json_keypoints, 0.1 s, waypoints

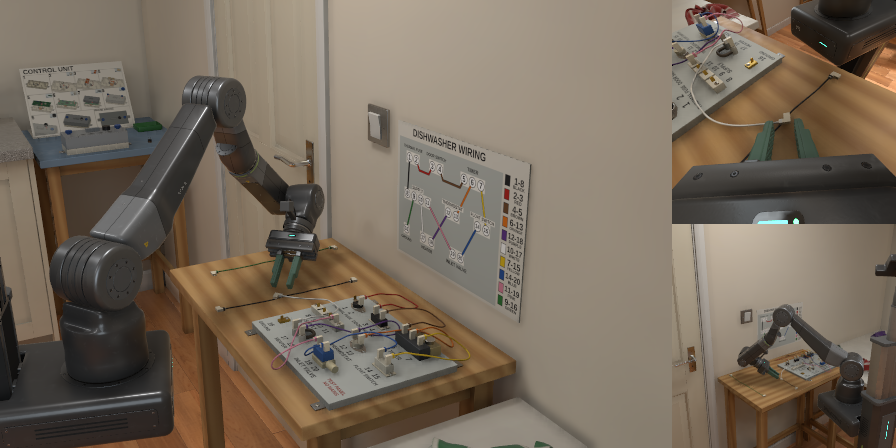R 420 252 28, -39 -71 -59, -88 48 0, 26. Base. Camera 215 -1306 723, 19 92 -34, 98 -21 -1
{"arm": {"points": [465.8, 337.9, 98.2, 439.7, 241.5, 27.8, 399.4, 263.3, 27.8]}, "base": [0.0, 0.0, 0.000]}

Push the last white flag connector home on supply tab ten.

{"arm": {"points": [458.8, 327.1, 92.0, 433.5, 231.5, 20.2, 391.8, 252.5, 22.1]}, "base": [0.3, -0.5, 0.000]}
